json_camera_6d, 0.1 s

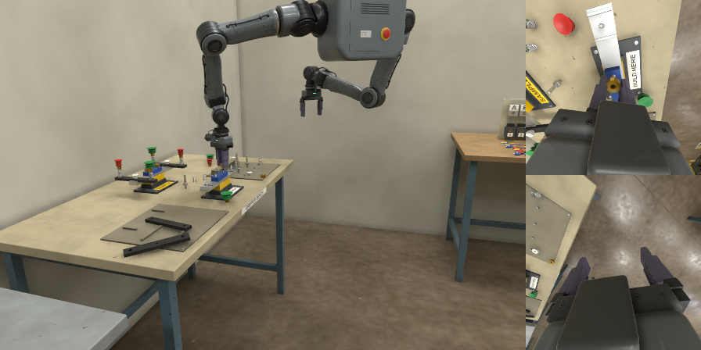R 257 -326 2079, 3 96 28, 90 -15 41, 94. L -176 -51 1723, 2 96 28, 75 17 -64, 24. Base. Camera 544, -3 -96 -28
{"right": {"position": [0.257, -0.326, 2.079], "rotation": [-0.439, -0.239, 0.866, 0.898, -0.146, 0.415], "gripper": 0.094}, "left": {"position": [-0.176, -0.051, 1.723], "rotation": [0.664, -0.224, 0.713, 0.747, 0.169, -0.643], "gripper": 0.024}, "base": [0.000, 0.000, 0.000]}

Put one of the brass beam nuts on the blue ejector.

{"right": {"position": [0.257, -0.326, 2.079], "rotation": [-0.439, -0.239, 0.866, 0.898, -0.146, 0.415], "gripper": 0.094}, "left": {"position": [-0.177, -0.045, 1.724], "rotation": [0.664, -0.224, 0.714, 0.747, 0.169, -0.642], "gripper": 0.011}, "base": [0.000, 0.000, 0.000]}
